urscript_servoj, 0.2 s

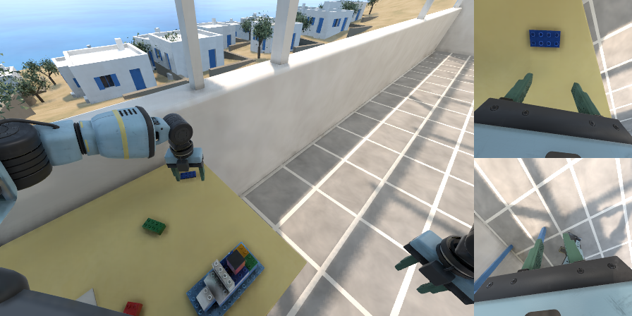R joints 66 75 -51 124 72 -85 -81, 388 -372 75, 1 0 -100, -81 -58 -1, 39. L joints 116 38 -104 80 90 -74 -126, 587 256 71, 0 0 -100, 20 -98 0, 78. Torso joints 378. Base. Head 10 44. Camera 206 15 565, 71 13 -69, 18 -98 0
servoj([1.1522, 1.3121, -0.8906, 2.1633, 1.2638, -1.4911, -1.4085]) # right
rq_move(164) # right
servoj([2.0194, 0.6598, -1.8133, 1.3916, 1.5783, -1.2859, -2.2034]) # left
rq_move(75) # left
set_torso([0.378])
set_base([0.000, 0.000, 0.0000])
set_head([0.1801, 0.7600])

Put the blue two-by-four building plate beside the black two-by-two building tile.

servoj([1.1503, 1.3116, -0.8920, 2.1615, 1.2627, -1.4890, -1.4096]) # right
servoj([1.9925, 0.6045, -1.8185, 1.1639, 1.6248, -1.2656, -2.2436]) # left
